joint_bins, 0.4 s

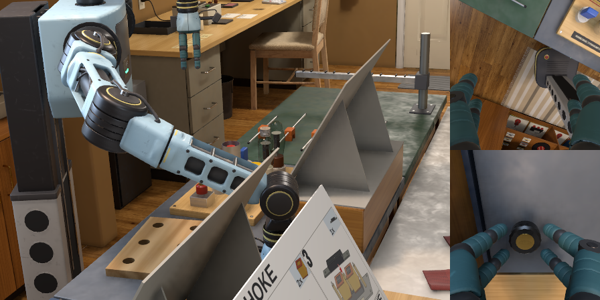R joints 62 77 -88 72 -89 64 110, 434 -560 29, 0 0 -100, 41 91 0, 42, tips 19 -29 131, 19 30 131, -19 29 131, -19 -29 131. L joints 89 111 -70 145 -74 99 -54, 272 333 285, 0 0 -100, 0 -100 0, 112, tips 19 66 131, 19 -66 131, -19 -66 131, -19 66 131. Torso joints 761. Base. Camera 343 -1697 754, 0 94 -34, 100 -2 -5

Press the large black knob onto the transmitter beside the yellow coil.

125 126 128 125 129 125 127 95 128 128 128 128 128 128 128 128 128 128 128 128 128 128 128 128 128 128 128 255 128 128 128 128 128 128 128 128 128 128 128 128 128 128 128 128
